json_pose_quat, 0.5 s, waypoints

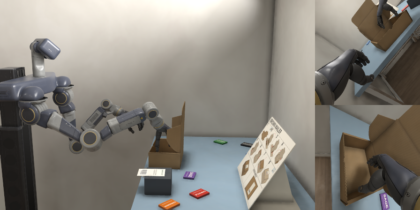R 680 -69 942, 0 0 -100, 65 76 0, 84, tips 15 -3 124, 21 96 125, 4 97 125, -12 98 121, -27 95 107. L 504 234 945, 46 -3 -89, -82 38 -44, 41, tips 15 -19 124, 21 -75 125, 4 -74 126, -13 -74 122, -27 -77 109. Base. Camera 728 -1708 1486, -5 98 -20, 100 5 -1
{"right": {"position": [0.680, -0.069, 0.942], "rotation": [0.001, -0.348, -0.937, 0.001], "gripper": 0.084, "thumb": [0.015, -0.003, 0.124], "index": [0.021, 0.096, 0.125], "middle": [0.004, 0.097, 0.125], "ring": [-0.012, 0.098, 0.121], "little": [-0.027, 0.095, 0.107]}, "left": {"position": [0.504, 0.234, 0.945], "rotation": [0.187, -0.538, 0.809, -0.145], "gripper": 0.041, "thumb": [0.015, -0.019, 0.124], "index": [0.021, -0.075, 0.125], "middle": [0.004, -0.074, 0.126], "ring": [-0.013, -0.074, 0.122], "little": [-0.027, -0.077, 0.109]}, "base": [0.000, 0.000, 0.000]}

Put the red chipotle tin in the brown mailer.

{"right": {"position": [0.656, -0.088, 0.997], "rotation": [-0.009, -0.348, -0.937, -0.006], "gripper": 0.076, "thumb": [0.015, 0.003, 0.125], "index": [0.021, 0.092, 0.125], "middle": [0.004, 0.094, 0.125], "ring": [-0.012, 0.093, 0.121], "little": [-0.027, 0.094, 0.107]}, "left": {"position": [0.501, 0.233, 0.946], "middle": [0.003, -0.075, 0.125], "ring": [-0.013, -0.075, 0.122]}}
